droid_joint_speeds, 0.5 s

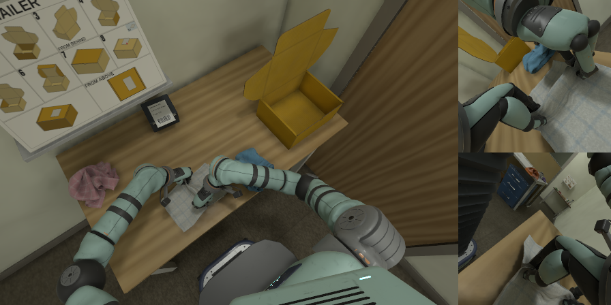R joints 31 25 -34 107 87 -96 -8, 385 -37 49, 0 0 -100, 2 100 0, 1, tips 11 26 104, 15 39 104, 3 39 104. L joints 73 28 -78 72 113 -52 -29, 496 -36 49, 0 0 -100, -1 100 0, 0, tips 13 -28 105, 20 -40 105, 3 -42 106. Torso joints 260. Base. Camera 196 24 897, 32 -28 -91, -60 -80 3

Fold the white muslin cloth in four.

[0.12, 0.05, 0.02, 0.14, 0.15, -0.14, 0.24, 1.00, 0.000, 0.000, 0.000, 0.000, 0.000, 0.000, 0.000, 0.000, 0.000, 0.12, 0.11, 0.00, 0.18, 0.01, -0.06, 0.21, 0.99, 0.000, 0.000, 0.000, 0.000, 0.000, 0.000, 0.000, 0.000, 0.000, 0.001, 0.000, 0.000, 0.000]
